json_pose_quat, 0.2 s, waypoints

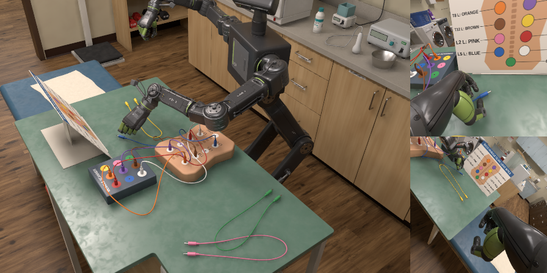R 404 -430 1108, -1 1 -100, 81 58 0, 11, tips 17 28 107, 17 66 108, 6 43 74, -10 40 66, -21 39 60. L 643 51 941, 28 -36 -89, -78 -63 1, 10, tips 18 -30 106, 18 -65 108, 6 -44 74, -10 -40 66, -21 -39 60. Base. Camera 806 1437 1989, -28 -73 -62, -94 35 1
{"right": {"position": [0.404, -0.430, 1.108], "rotation": [0.005, -0.458, -0.889, -0.003], "gripper": 0.011, "thumb": [0.017, 0.028, 0.107], "index": [0.017, 0.066, 0.108], "middle": [0.006, 0.043, 0.074], "ring": [-0.010, 0.040, 0.066], "little": [-0.021, 0.039, 0.060]}, "left": {"position": [0.643, 0.051, 0.941], "rotation": [0.105, 0.877, -0.419, 0.209], "gripper": 0.010, "thumb": [0.018, -0.030, 0.106], "index": [0.018, -0.065, 0.108], "middle": [0.006, -0.044, 0.074], "ring": [-0.010, -0.040, 0.066], "little": [-0.021, -0.039, 0.060]}, "base": [0.000, 0.000, 0.000]}

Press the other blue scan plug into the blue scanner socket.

{"right": {"rotation": [0.005, -0.457, -0.889, -0.002], "thumb": [0.017, 0.028, 0.106], "middle": [0.006, 0.044, 0.074]}, "left": {"position": [0.643, 0.050, 0.924], "rotation": [0.097, 0.892, -0.388, 0.212], "gripper": 0.009, "thumb": [0.018, -0.030, 0.107]}}
